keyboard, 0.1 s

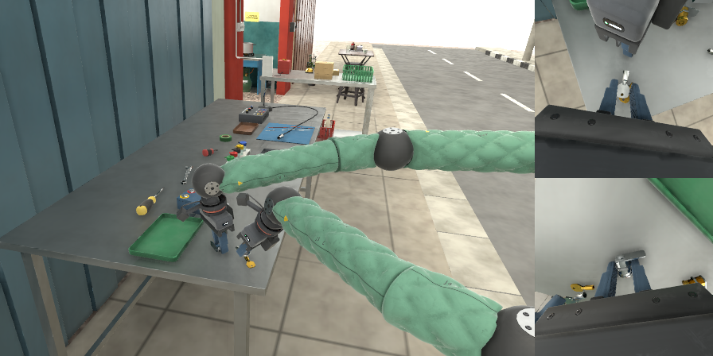R -107 613 882, 12 99 8, -55 0 83, 24. L -36 574 815, -42 83 38, 66 0 75, 21. Camera 628, 1 41 91, 100 -3 0

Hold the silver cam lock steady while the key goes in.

R> x24 L> x21
